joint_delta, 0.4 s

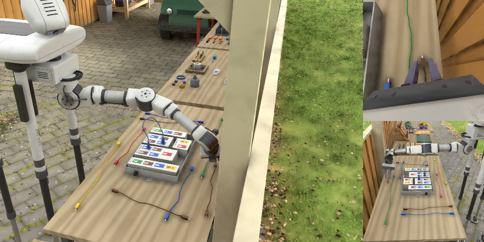R joints -16 93 117 46 103 89 -133, 937 77 51, 6 60 -79, 97 14 18, 26. Torso joints 684. Base. Camera 1152 -1315 1026, -24 84 -48, 96 28 2

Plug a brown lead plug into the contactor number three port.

R491492505512509481502500 B500500500
